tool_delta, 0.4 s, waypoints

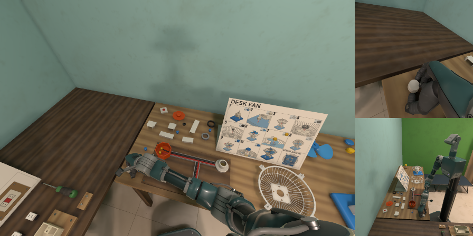R -247 727 281, -33 93 -19, -50 0 86, 21, tips 16 21 106, 17 72 108, 6 43 75, -10 40 66, -22 39 60. Base. Camera 726, 0 75 66, 100 0 0

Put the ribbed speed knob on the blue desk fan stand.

R502499498500500500479t500504499i501493498m500500499r500500498l501500498
